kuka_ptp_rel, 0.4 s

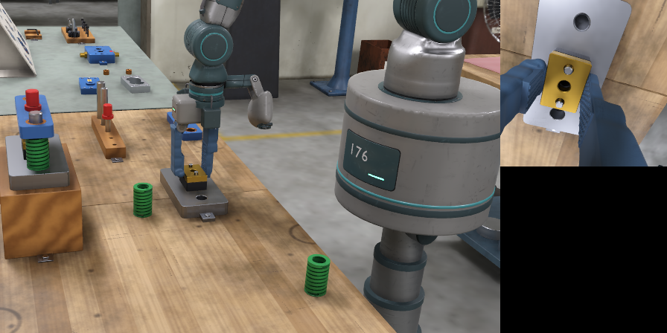R joints 18 42 118 0 19 -91, 473 -144 55, -1 0 -100, -95 30 1, 40. Torso joints 296. Base. Camera 1160 839 561, -59 -72 -38, -79 61 7

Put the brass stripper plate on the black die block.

PTP_REL {A1 -0.08, A2 0.19, A3 -0.21, A4 0.01, A5 0.14, A6 0.07}
GRIP(49.8)
